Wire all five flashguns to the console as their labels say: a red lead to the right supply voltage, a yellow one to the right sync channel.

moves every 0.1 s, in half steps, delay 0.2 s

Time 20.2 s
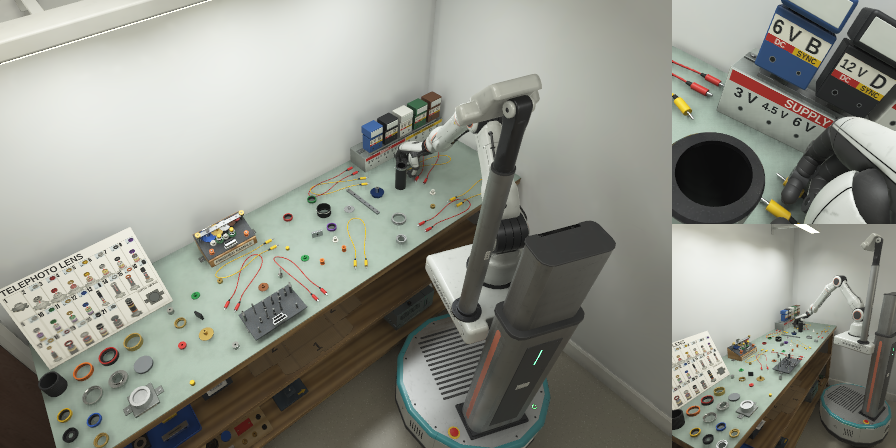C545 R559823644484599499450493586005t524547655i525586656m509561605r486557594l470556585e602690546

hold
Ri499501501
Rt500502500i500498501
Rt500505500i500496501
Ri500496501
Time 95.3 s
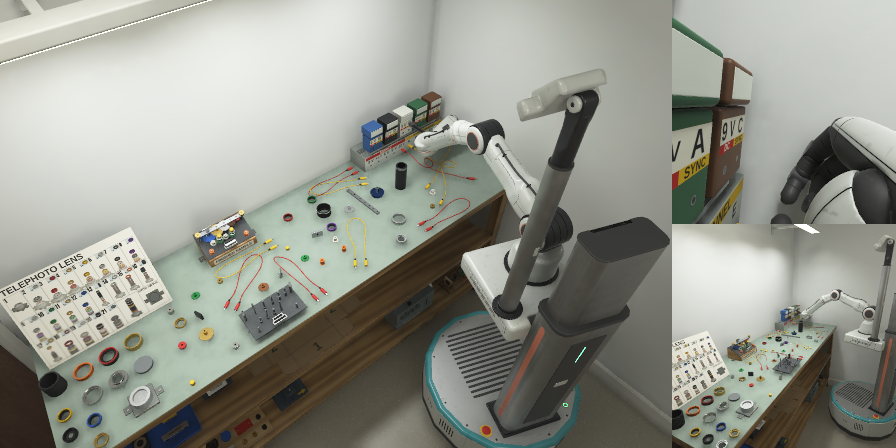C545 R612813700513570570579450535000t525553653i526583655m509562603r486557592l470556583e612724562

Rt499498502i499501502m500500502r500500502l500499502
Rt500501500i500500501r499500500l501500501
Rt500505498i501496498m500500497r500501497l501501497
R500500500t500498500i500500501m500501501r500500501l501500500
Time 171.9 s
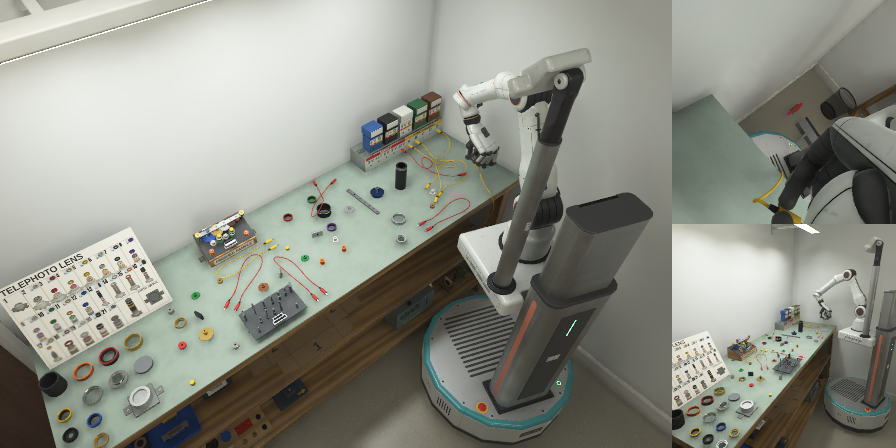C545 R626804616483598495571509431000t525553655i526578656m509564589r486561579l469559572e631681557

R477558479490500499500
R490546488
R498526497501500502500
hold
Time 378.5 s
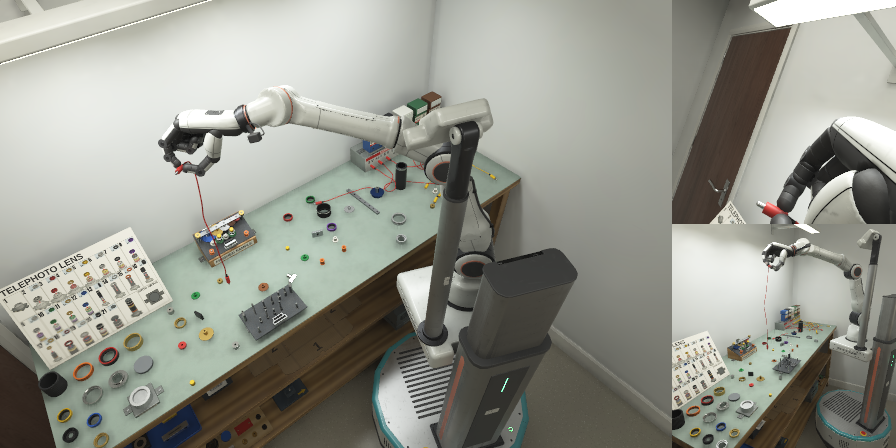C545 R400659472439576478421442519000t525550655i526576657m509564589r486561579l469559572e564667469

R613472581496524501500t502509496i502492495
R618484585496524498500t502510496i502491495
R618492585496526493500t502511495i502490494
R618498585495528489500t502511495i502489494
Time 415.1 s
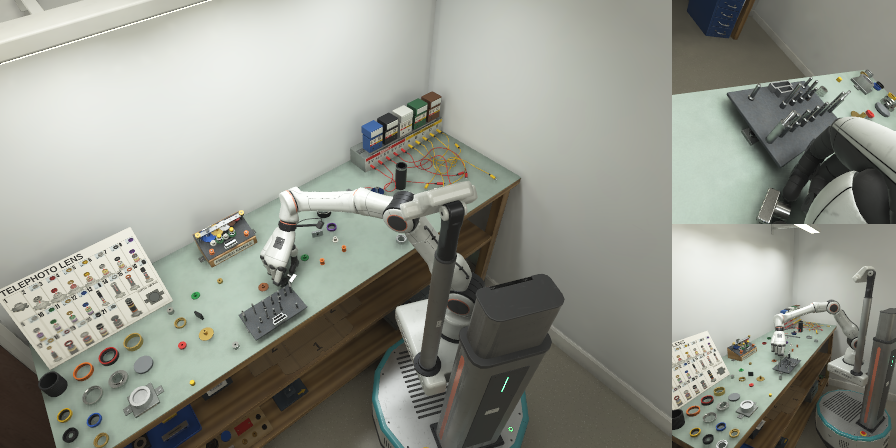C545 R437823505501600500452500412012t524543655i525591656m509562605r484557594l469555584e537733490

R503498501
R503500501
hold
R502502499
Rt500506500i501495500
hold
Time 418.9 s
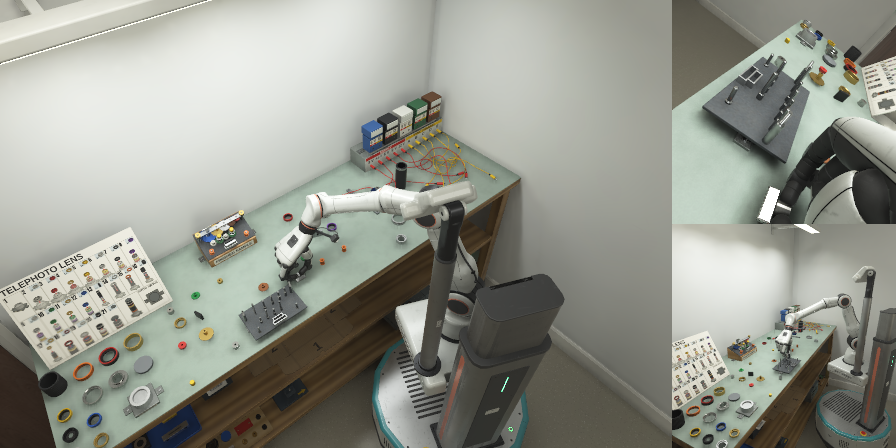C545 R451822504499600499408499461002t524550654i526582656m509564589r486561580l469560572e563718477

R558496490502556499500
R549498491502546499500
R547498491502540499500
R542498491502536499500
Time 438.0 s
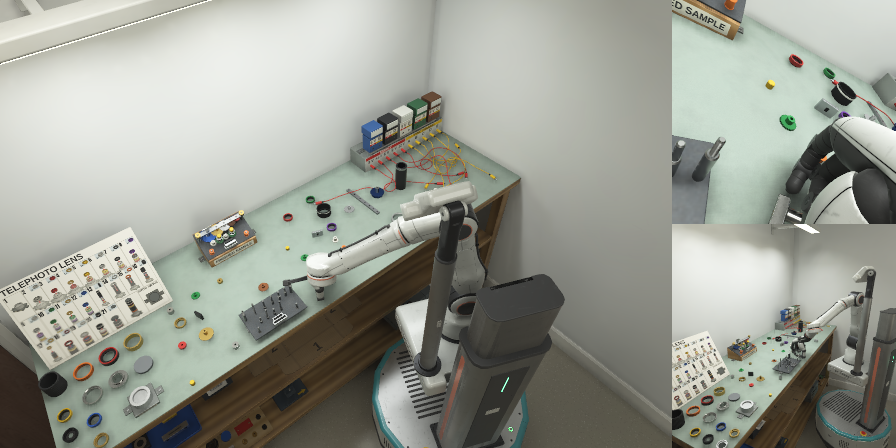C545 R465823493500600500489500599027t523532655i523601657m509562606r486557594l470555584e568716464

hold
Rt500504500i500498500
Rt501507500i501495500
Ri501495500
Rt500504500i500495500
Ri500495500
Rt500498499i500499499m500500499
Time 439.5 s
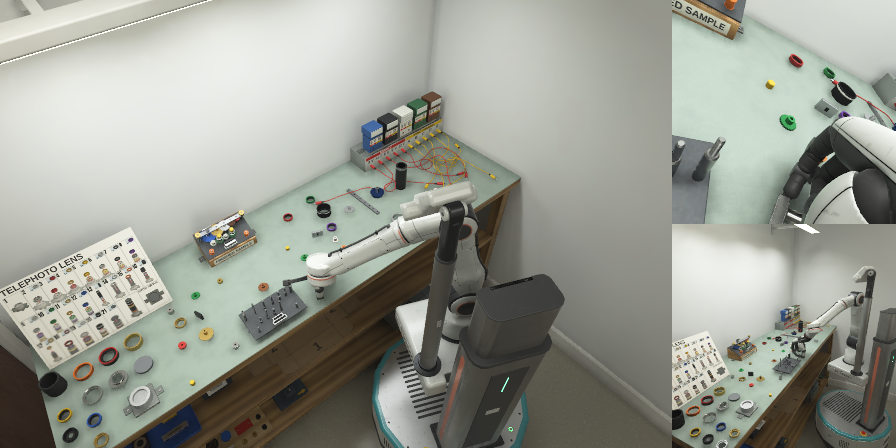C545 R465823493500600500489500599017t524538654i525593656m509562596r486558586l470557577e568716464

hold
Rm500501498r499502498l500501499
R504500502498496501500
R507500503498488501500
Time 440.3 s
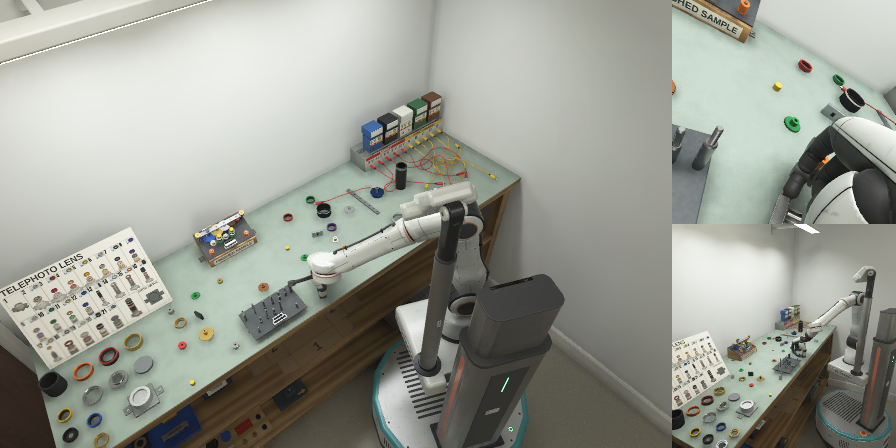C545 R467823494500600500473500596018t524539654i525593656m509563591r485560582l469559574e574715465

R517498508500470500500
R517500508498468501500
R516498506499466503500
R519498507501466502500
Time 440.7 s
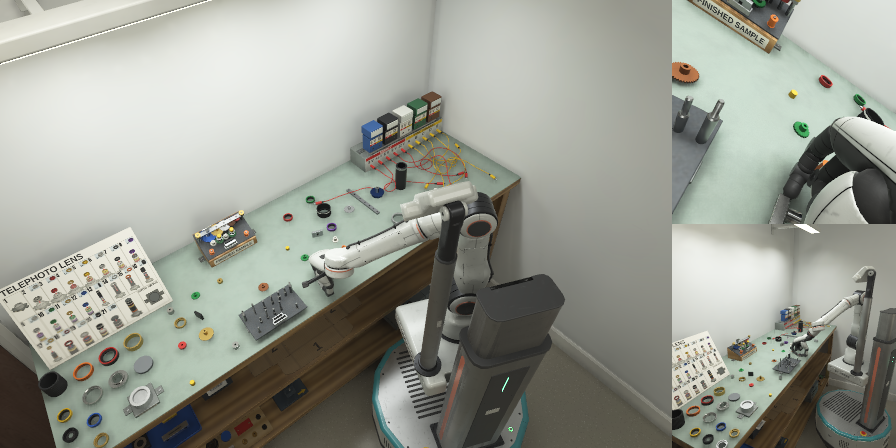C545 R470823495500600500454500589018t524539654i525593656m509563591r485560582l469559574e583714465

R518498510500466500500
R517498508498464501500
R519500507498466501500
R519500507498466501500
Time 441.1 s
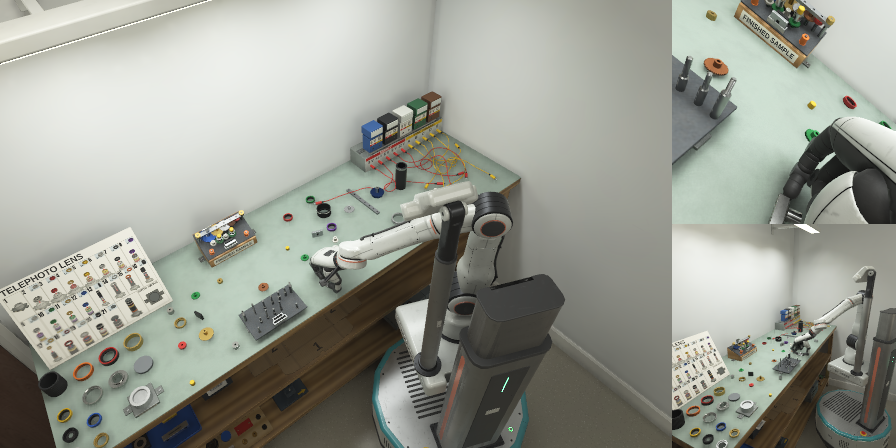C545 R474823497500600500431500573018t524539654i525593656m509563591r485560582l469559574e593714464

R516500506498468501500
R516498506501470502500
R514498507501472502500
R514500507498474501500
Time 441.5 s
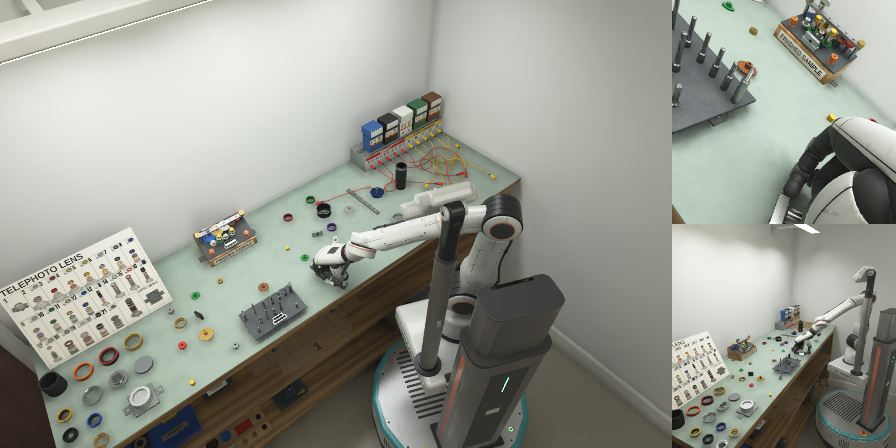C545 R477823498500600500415500553018t524539654i525593656m509563591r485560582l469559574e599715462

R512498507498478501500
R511498505498480501500
R507498503500486500500
hold
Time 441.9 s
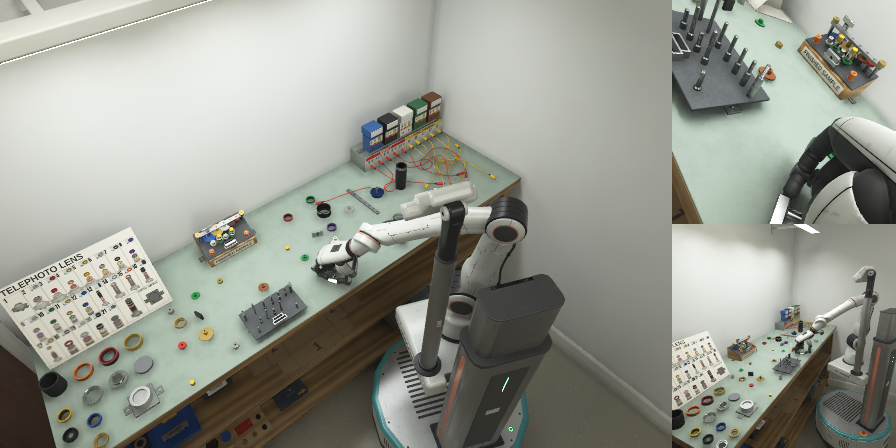C545 R479823499499600500407500536018t524539654i525593656m509563591r485560582l469559574e600715459

hold
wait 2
Rt501502499i500498499
Rt500501500i500499500
Rt500499500i500501500
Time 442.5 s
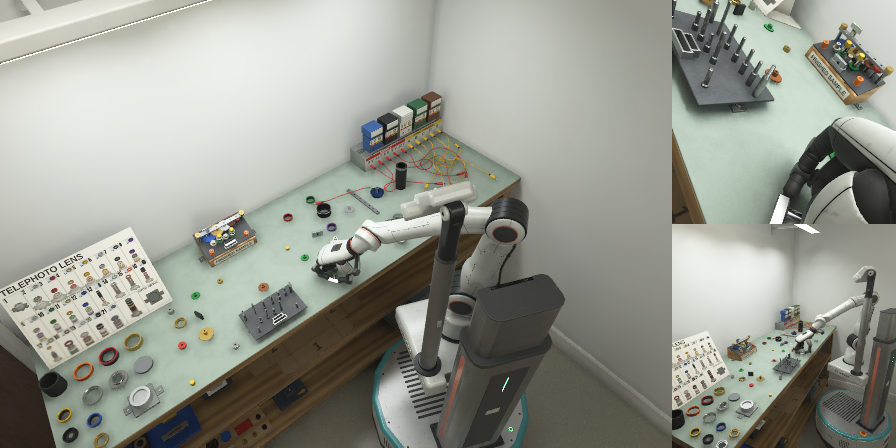C545 R479823499500600500406500535018t524539654i525593656m509563591r485560582l469559574e600715459

Rt499499500i500502500
Rt500498500i500502500
Rt500497500i500502500
R503500501t499495500i499505500m500499503r500499503l500499502
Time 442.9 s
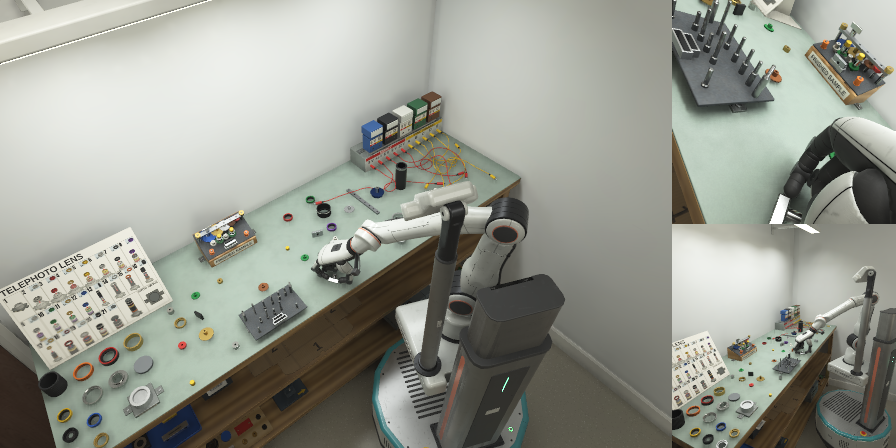C545 R479823499500600500406500535020t524537655i524595656m509563591r485560582l469559574e600715459

Rm500499508r500500505l501498505
Rm500499510r500499505l500499505
Rm500500508r500500505l500501504
Rm500500505l500500502
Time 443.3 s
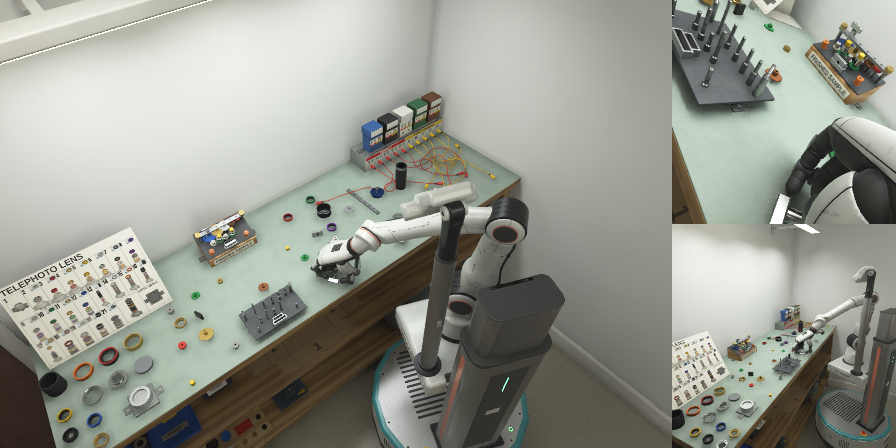C545 R479823499500600500406500535027t523532655i523600656m509562601r486559587l469557579e600715459

R502498499m500500503r500500503l500500502
R502498499502500499500t500501500r500500503l501500502
R502498499508500497500l501500502
R502498499516500495500r500499502l501499501
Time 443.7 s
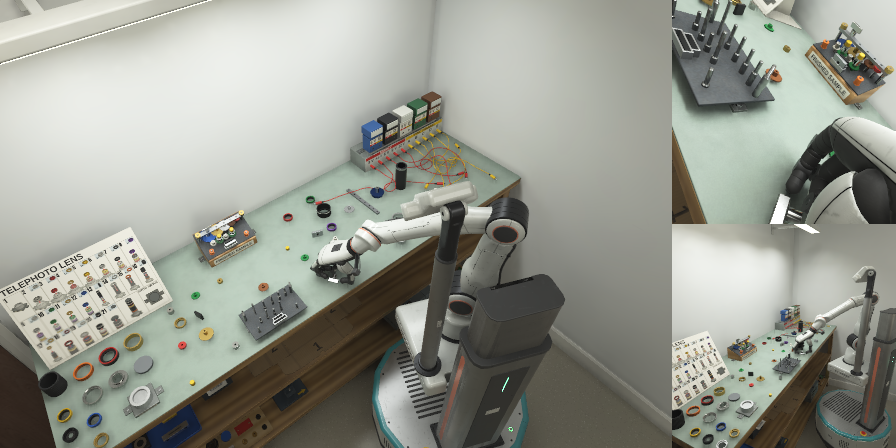C545 R480823499500600501406500535027t523532655i523600656m509562605r486559591l469557582e600715459

R502496499519500492500l500499501
R502496499523500492500r500499501l501499501
R501496497527500490500
R501496497527500490500l501499501
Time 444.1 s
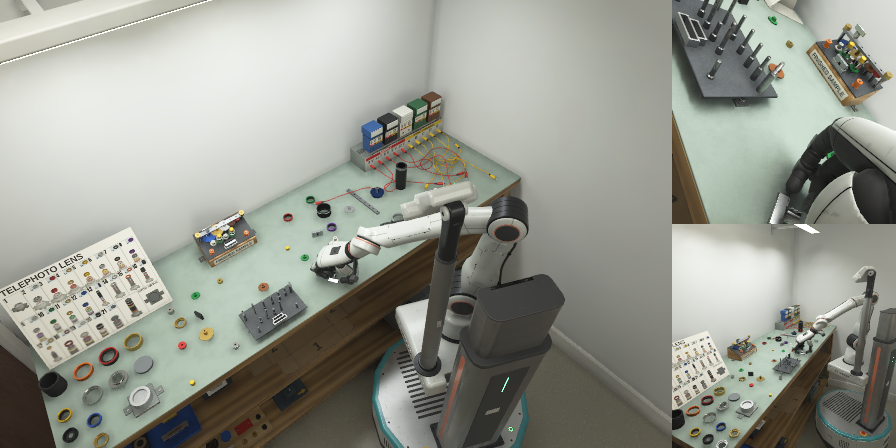C545 R480823499505599514406500535026t523533655i523600656m509562605r486558593l469556584e601715461

R499496498529500490500
R499498498533500488500
R501498497534500487500
R501498497533500488500
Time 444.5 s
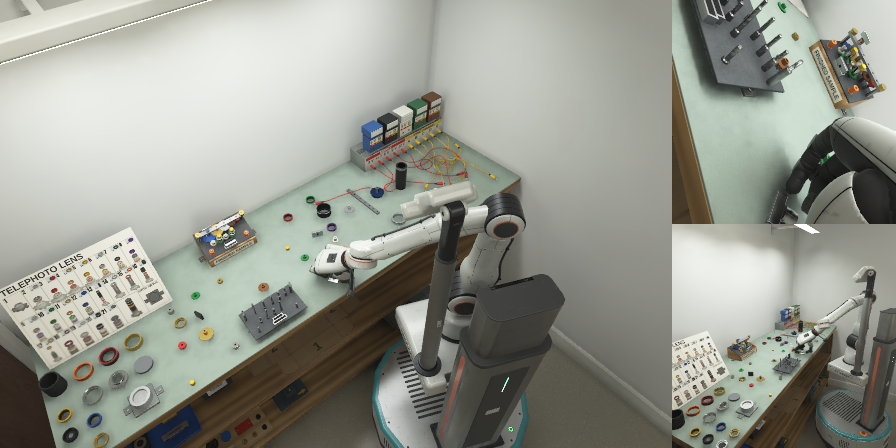C545 R480822500515591539407500536026t523533655i523600656m509562605r486557594l470555584e597715464

R501500497533498488500
R502502499534498487500
R502502499534500487500
R499502498533500485500
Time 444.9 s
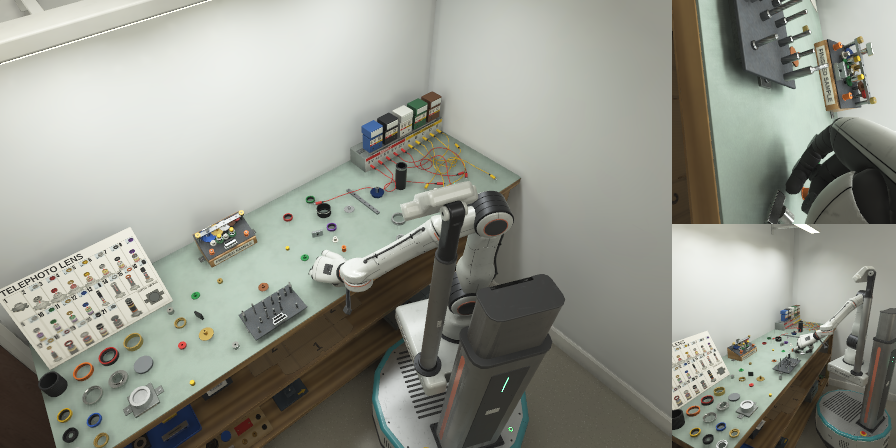C545 R480821501521579558406499535026t523533655i523600656m509562605r486557594l470555584e588714465

R501502497533500485500
R502502499532500486500
R502502499531500489500
R502504499528500489500
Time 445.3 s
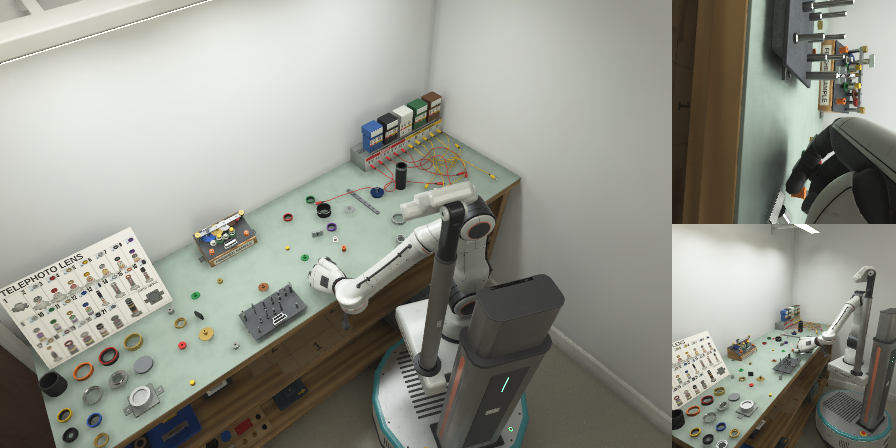C545 R480820501528560575406500535026t523533655i523600656m509562605r486557594l470555584e575715462

R502504499525500491500
R503504501522500490500
R503504501521500491500
R501504502517500493500
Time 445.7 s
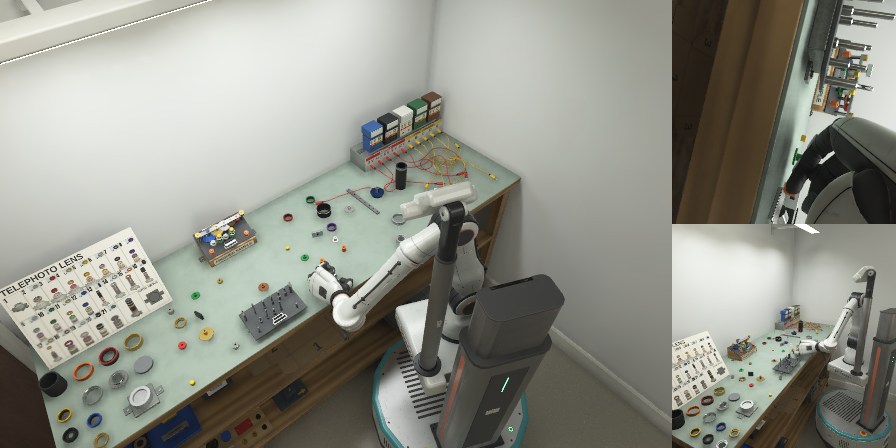C545 R480820501531542585406499535026t523533655i523600656m509562605r486557594l470555584e564717458

R501502502
hold
hold
hold
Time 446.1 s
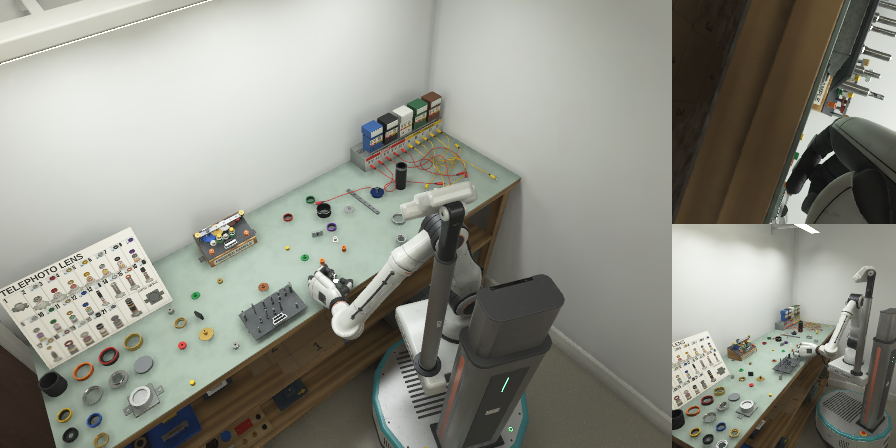C545 R480820501533535588406500535026t523533655i523600656m509562605r486557594l470555584e560718457

R502500499
hold
R502502499
R500504500
hold
R501502502
R503502501
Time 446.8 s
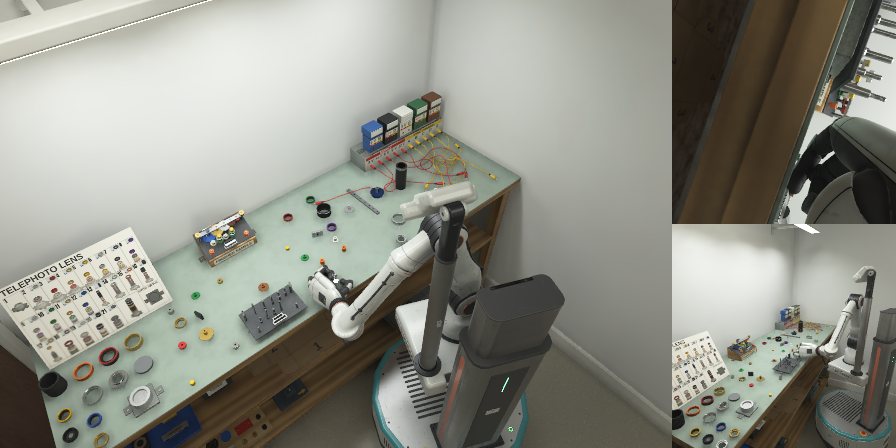C545 R480821501533535588406500535026t523533655i523600656m509562605r486557594l470555584e559718456

R503504501
hold
R501498502t502499500
hold
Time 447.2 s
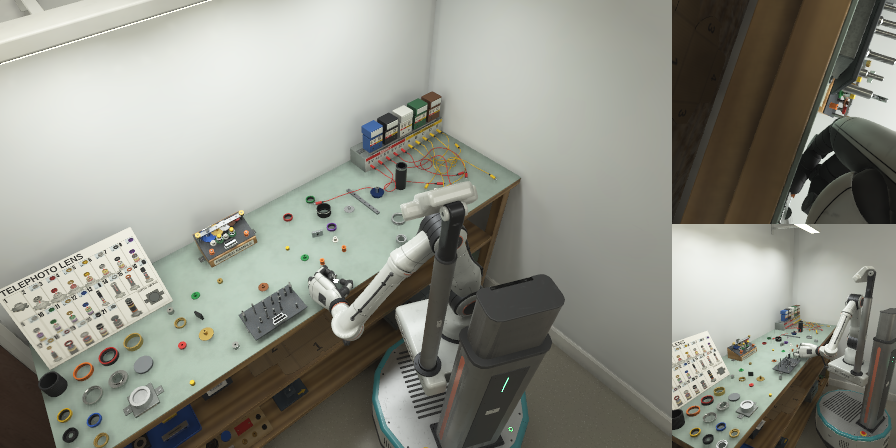C545 R480821501533535588406500535026t522533654i523600656m509562605r486557594l470555584e558719456

Rt502499501
hold
Rt502500501
R503500501
Rt502505500i500497500
Rt502506500i501495500
Ri501495500
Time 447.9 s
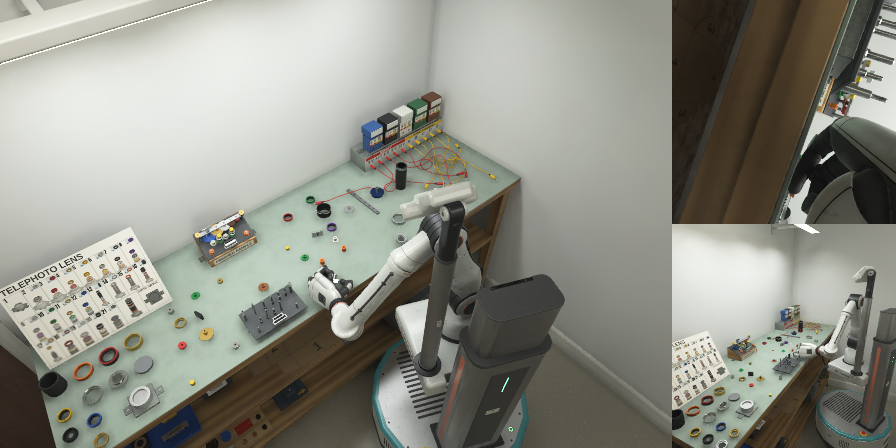C545 R480821501533535588406500535025t523534655i523600656m509562605r486557594l470555584e559718456

Rt502504500i501495500
Ri500495500
Rt501498500i499500500
Rt501500499i500498499m500500499r500500499l500500499
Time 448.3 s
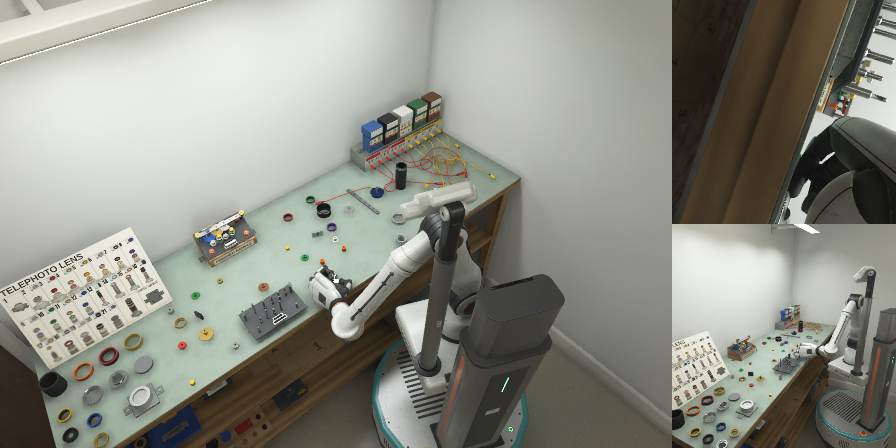C545 R480821501533535588406500535018t523538655i524594657m509562605r486557594l470555584e559718456

Rt501502498i500497498m500500495r500500496l501500496
hold
Rt502504499i501496499m500500495r500500496l501501496
Rm500500496r500500496l501501496
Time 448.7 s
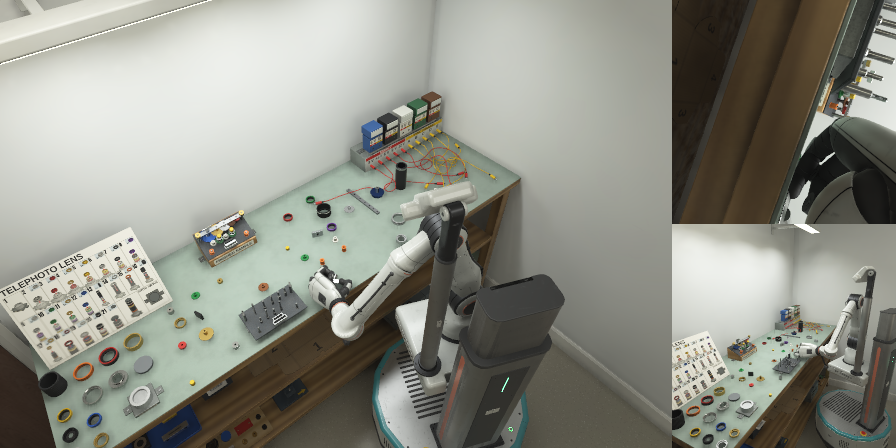C545 R480821501533535588406500535019t523537654i524593656m509562601r486557590l470556581e559718456

Rm500500496r500501496
Rm500500496r500501496l500501497
Rm500500496r500501496l500501497
hold
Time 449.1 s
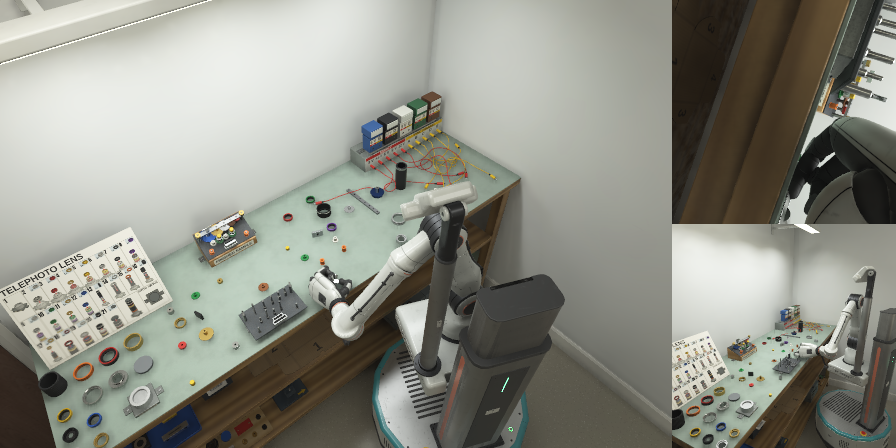C545 R480821501533535588406500535018t523538654i525593656m509562595r486558585l470557577e559718456

Rt501503500m500501499
Rt500501500i500499500m500500501r500500501l500500501
Rt500499500i500501500m500500502r500500502
Rt500498500i500502500
Rt500498500i500502500
hold
Rt500499500
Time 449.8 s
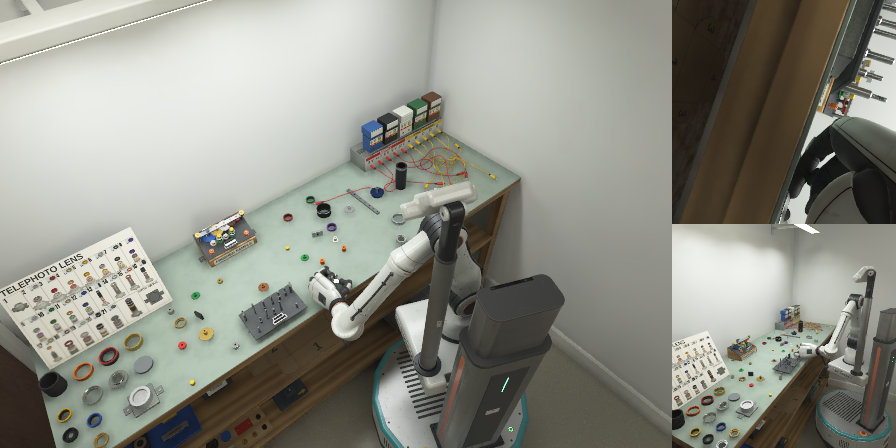C545 R480821501533535588406500535021t522535654i524595656m509562595r486558585l469558576e559718456

R502498503
Ri500501500
R502498503
R502500503t501501500
R502500503
Rt500501500
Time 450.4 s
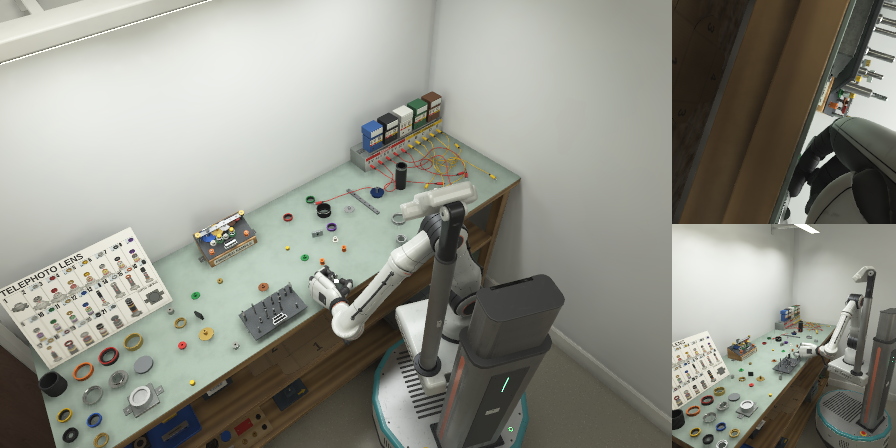C545 R480821501533535588406500535022t523536654i524596656m509562595r486558585l469558576e559718456

Rt502504500i500497500m499500511r500499509l501498509
Rt502506500i500495500
hold
Rt501500500i500499499l500500501
R501502502t501502499i501497498m500500497r500501497l500501497
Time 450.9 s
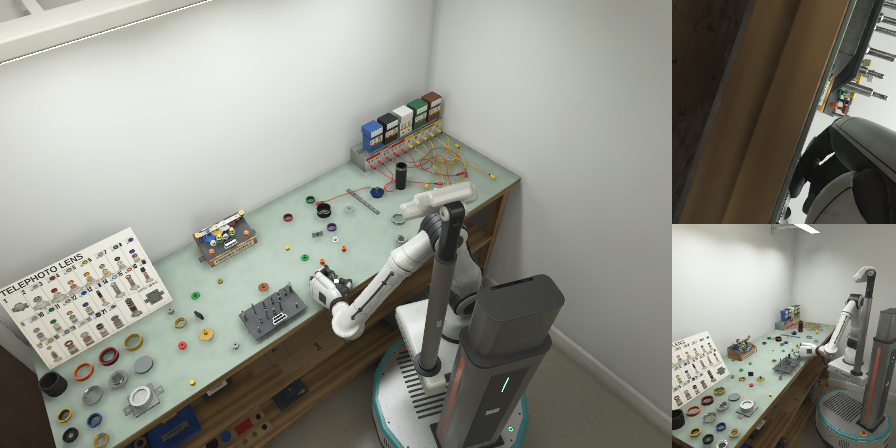C545 R481821501533535588406500535018t523538655i524594657m508562605r486557593l470555584e559718456

Rm501500495r500500496l501500496
Rt501504499i500496499r500500496l501501496
Rm500500495r500500496l501501496
Rm500500496r499500496
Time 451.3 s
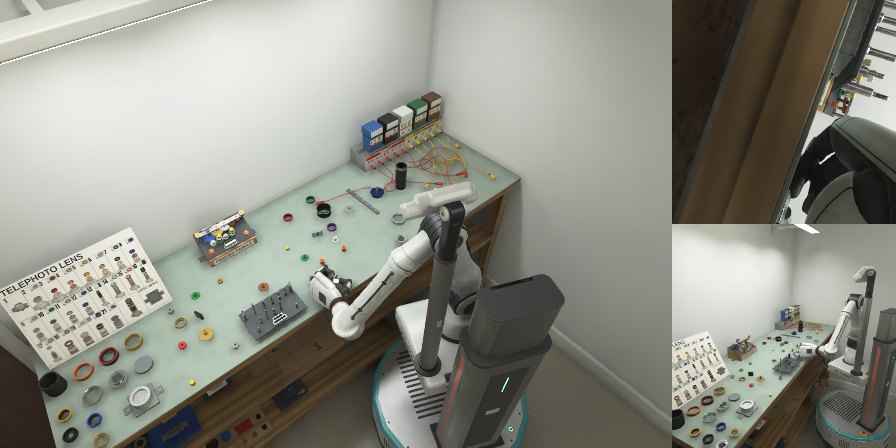C545 R480821501533535588406500535018t523538654i524594656m509562601r486557590l470556581e559718456

Rt502504499m500500496r499501496l500500497
Rm500500496r500501496l500501497
hold
R503496501502500499500m500501497r500502498l500501498
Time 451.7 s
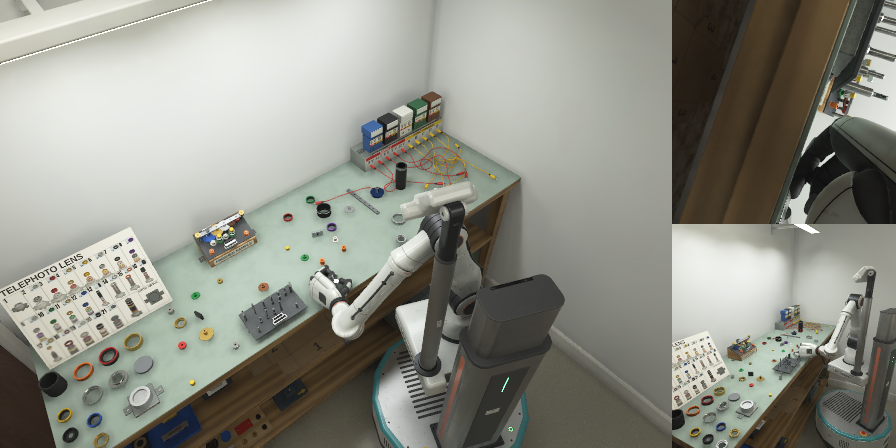C545 R480821501533535588406500535018t523538654i524593656m509562596r486558585l470557577e559718456

R503492501
R501490502500500500500t501503500r499502499
R501488502497500502500t500502500i500498500m500500501r499500500l501500501
R501488502492498503500m500500503r500500502l501499502
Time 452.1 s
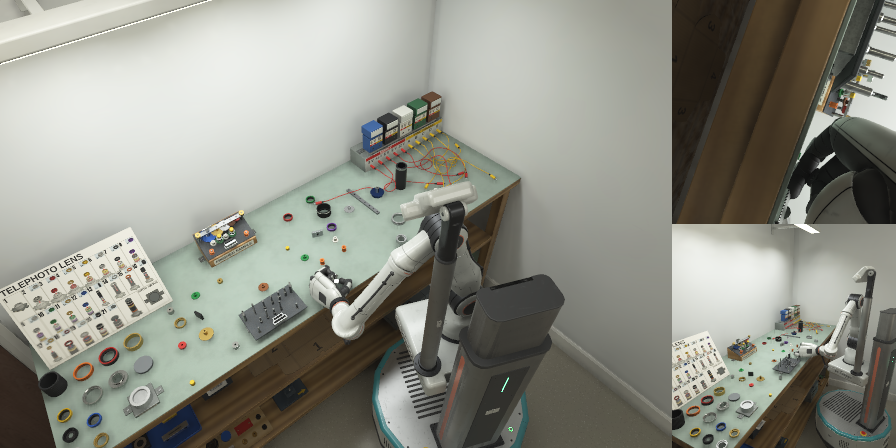C545 R481820501533534588406500535018t524538654i524593656m509563592r486559582l469558575e560718457

R501488502489498505500
R501490502486498504500i501497499m500500502r500500502l501499502
R501490502483496507500
R501492502481494508500
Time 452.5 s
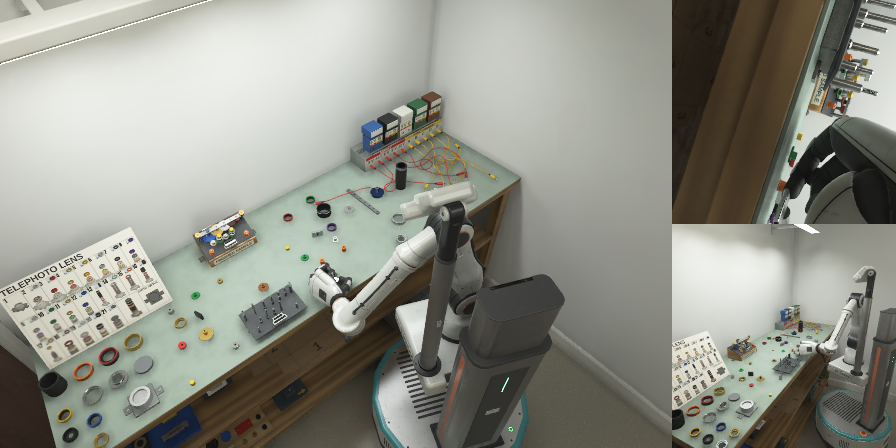C545 R480818501531541586406500534019t524538655i524594657m509563595r486559584l470557577e566716459

R499494503478494507500
R495496503476496506500
R491496504472494509500
R484496505471494510500
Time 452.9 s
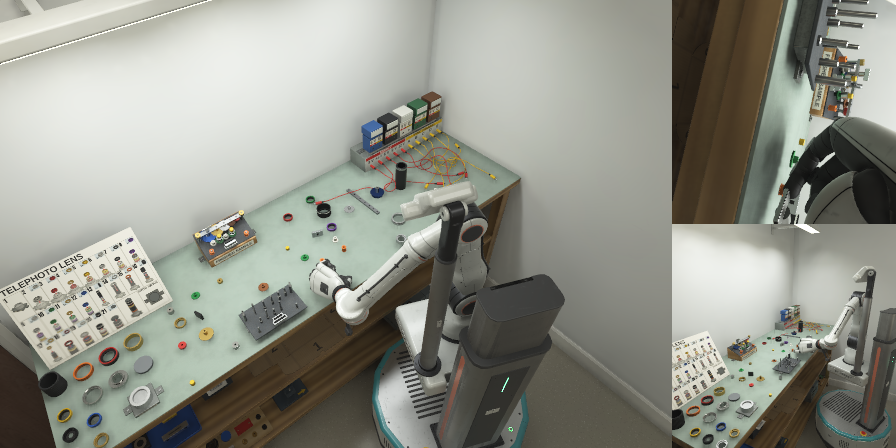C545 R480818502526554580405500530019t524538655i525594657m509563595r486559585l470557577e576714463

R483496507471494510500t499503499l500500499
R478496507468492509500t499504499i500496499m500500499r500500498l500501499
R474494508466492510500t500505499i500495498m500500498l500501498
R472492509465492509500m500500497r500501497
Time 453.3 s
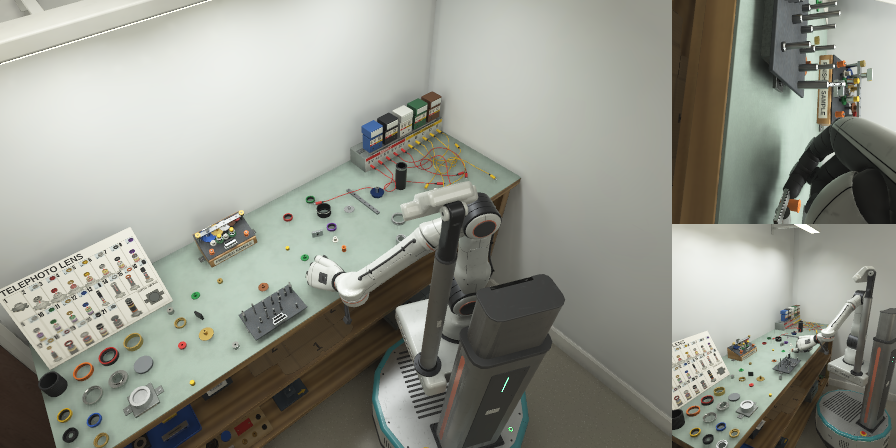C545 R475819502518574565403501525018t523538655i525593657m509563595r486559585l469557577e585714465

R469494508465492509500l501501498
R468494509465492509500
R468496509467492508500
R469494508469494508500
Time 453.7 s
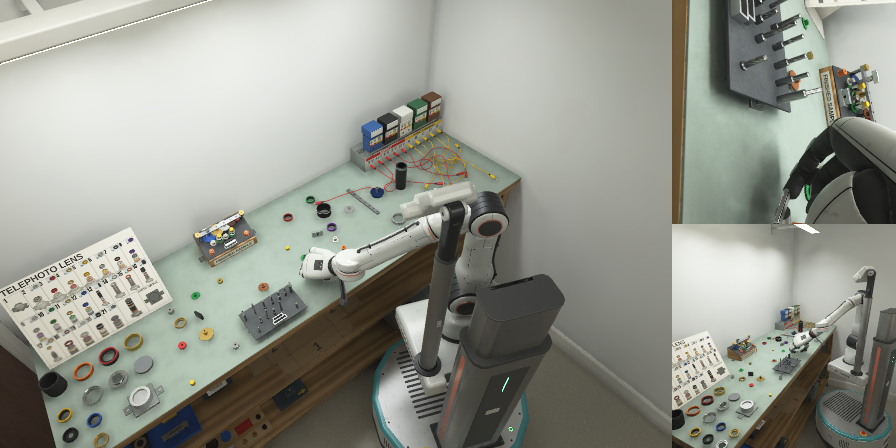C545 R468819502511588547402501520018t523538655i524593656m509563592r486560582l469559575e587714465

R472496509471494507500
R474496508473494506500
R472498509474496505500
R472498509473496503500
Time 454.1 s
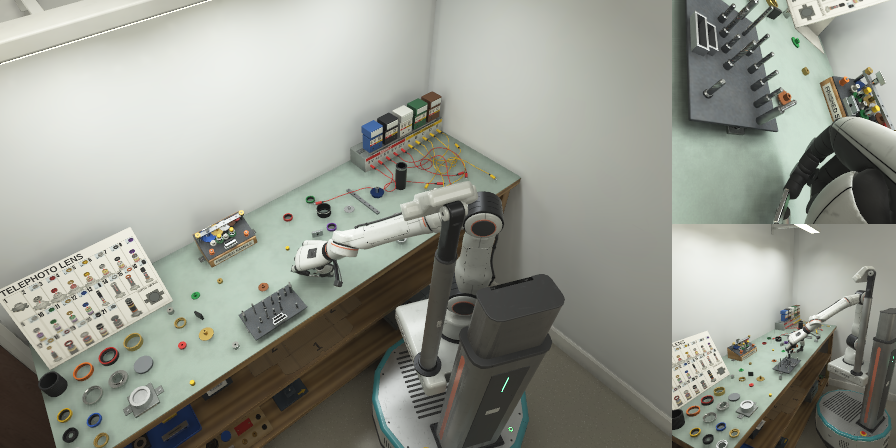C545 R460818503504597524401501515018t523538655i524593656m509563592r486560582l470559574e584714465

R471498507472494504500
R467498508467492505500
R462498508464492504500
R459496507464494504500
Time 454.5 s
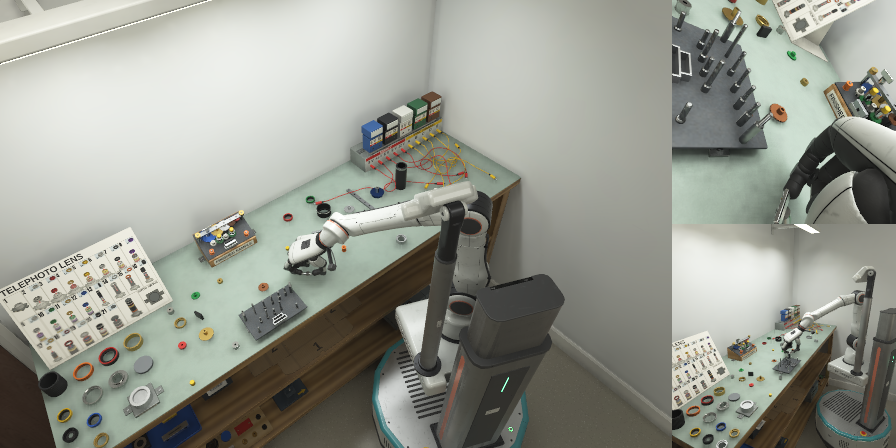C545 R454818504501600507401501511018t523538655i524593656m509563592r486560582l470559574e575715469

R461496506466494503500
R462498508468494502500
R464498507469494504500
R467498505471494503500
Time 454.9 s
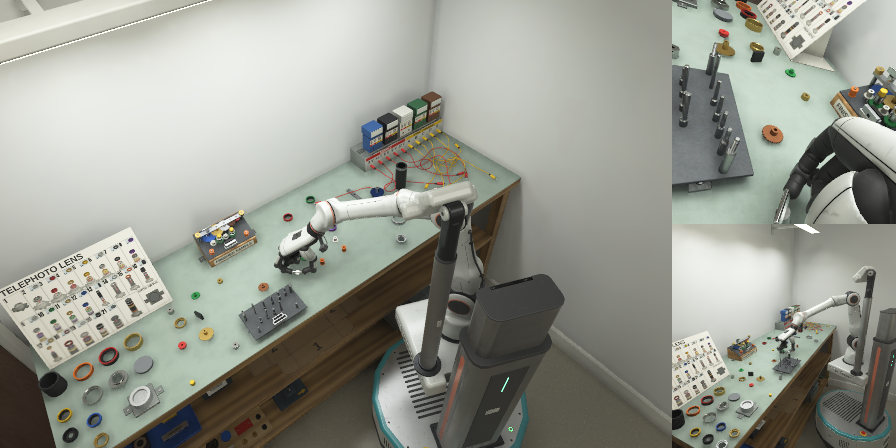C545 R445817505500598481400501506018t523538655i524593656m509563592r486560582l470559574e562718477

R470498505472494501500
R470498505474496500500
R473498503477496501500
R479498504481498500500
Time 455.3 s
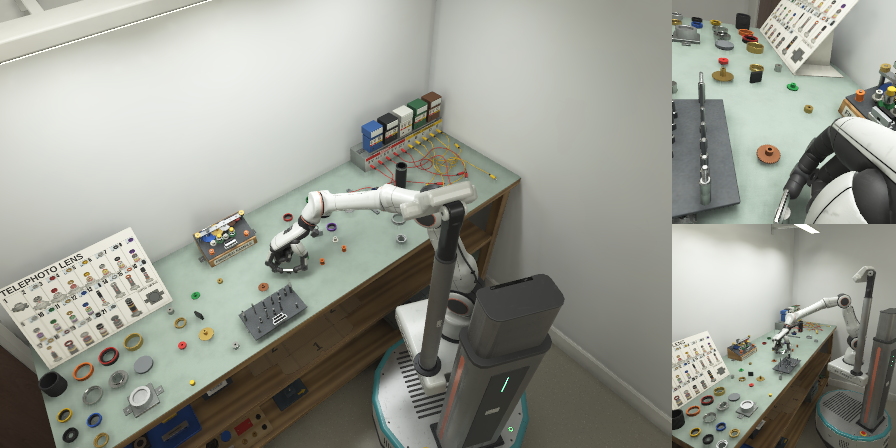C545 R437817505500592461400500501018t523538655i524593656m509563592r486560582l470559574e552723485

R483498504484498501500
R485500503487498502500t500504499i500497499m500500499
R489506502491498501500t500503499m500500501r499500501l500499501
R496508501496500501500m500500502r500499502l500499502
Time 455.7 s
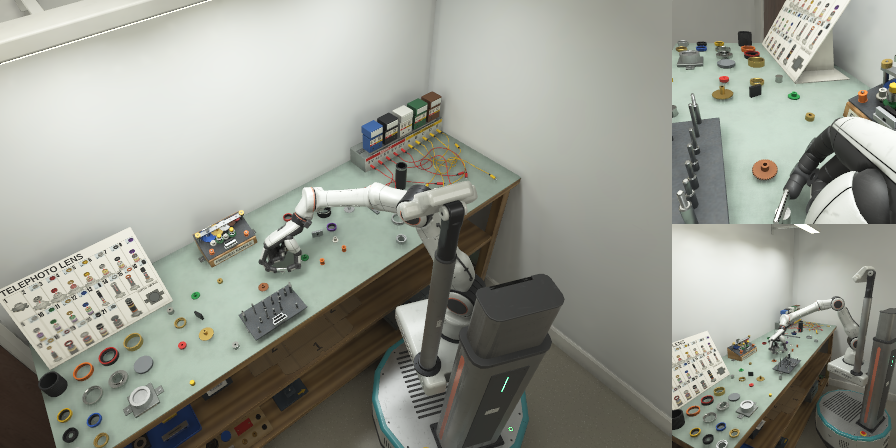C545 R432816505501586449400500498018t523538655i524593656m509563592r486560582l470559574e545728491

R499506498m500500503r500499502
R502508499498500501500m500500503r500499502l501499502
R502510499
R502510499
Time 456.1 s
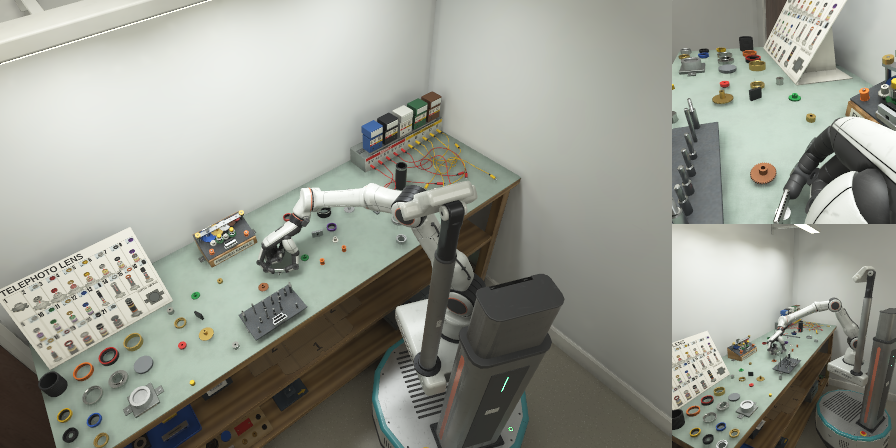C545 R431818506501584446400500497018t523538655i524593657m509563595r486559584l469558576e543729492

R502506499
hold
hold
hold
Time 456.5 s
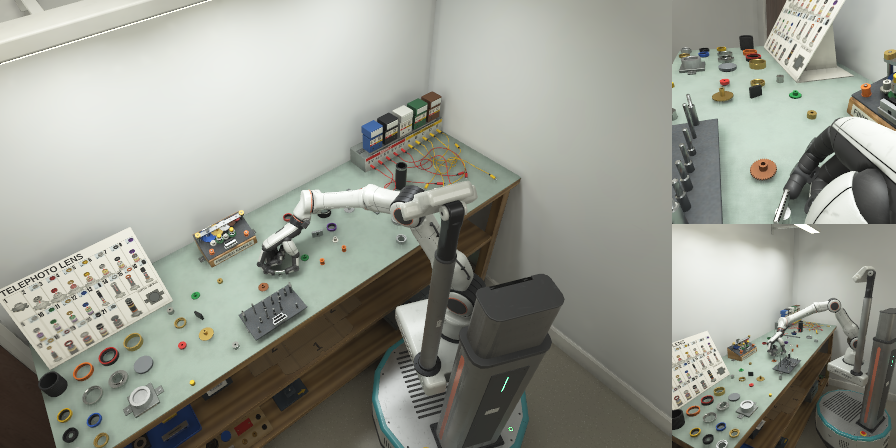C545 R430820505501584446400500497018t523538655i524593657m509563596r486559585l470557577e543730493

hold
hold
hold
R503496498
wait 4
